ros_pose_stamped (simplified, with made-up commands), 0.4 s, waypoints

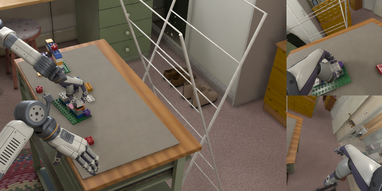R 615 -108 295, 0 0 -100, 100 0 0, 96, tips 15 -12 123, 21 106 124, 4 106 125, -13 107 122, -28 104 102. L 496 429 96, 16 -18 -97, -71 -71 1, 25, tips 15 -27 124, 23 -67 125, 6 -67 125, -10 -42 57, -22 -42 52. Base. Camera 855 -947 1214, -5 79 -61, 100 9 4
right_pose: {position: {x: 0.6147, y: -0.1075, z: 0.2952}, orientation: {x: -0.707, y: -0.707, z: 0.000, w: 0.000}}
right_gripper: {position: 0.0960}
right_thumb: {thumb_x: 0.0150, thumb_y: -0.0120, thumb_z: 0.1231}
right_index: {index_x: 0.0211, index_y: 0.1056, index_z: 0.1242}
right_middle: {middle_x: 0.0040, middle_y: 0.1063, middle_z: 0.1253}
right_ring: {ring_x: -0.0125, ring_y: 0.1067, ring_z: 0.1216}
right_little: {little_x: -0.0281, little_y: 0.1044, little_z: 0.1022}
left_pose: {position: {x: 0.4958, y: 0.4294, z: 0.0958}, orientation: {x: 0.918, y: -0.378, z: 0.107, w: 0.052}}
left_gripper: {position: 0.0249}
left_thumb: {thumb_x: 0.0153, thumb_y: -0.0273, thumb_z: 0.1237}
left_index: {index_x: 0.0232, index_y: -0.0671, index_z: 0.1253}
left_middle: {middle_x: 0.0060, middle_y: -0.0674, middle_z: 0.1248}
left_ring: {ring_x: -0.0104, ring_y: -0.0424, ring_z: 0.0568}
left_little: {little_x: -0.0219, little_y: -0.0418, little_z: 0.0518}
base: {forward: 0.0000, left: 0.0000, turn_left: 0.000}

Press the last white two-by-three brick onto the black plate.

right_pose: {position: {x: 0.6155, y: -0.1068, z: 0.2948}, orientation: {x: -0.707, y: -0.707, z: 0.000, w: 0.000}}
left_pose: {position: {x: 0.4944, y: 0.4304, z: 0.0855}, orientation: {x: 0.918, y: -0.378, z: 0.105, w: 0.055}}
left_gripper: {position: 0.0102}
left_thumb: {thumb_x: 0.0203, thumb_y: -0.0676, thumb_z: 0.1040}
left_index: {index_x: 0.0204, index_y: -0.0430, index_z: 0.1164}
left_middle: {middle_x: 0.0053, middle_y: -0.0481, middle_z: 0.1161}
left_ring: {ring_x: -0.0106, ring_y: -0.0426, ring_z: 0.0566}
left_little: {little_x: -0.0215, little_y: -0.0416, little_z: 0.0521}
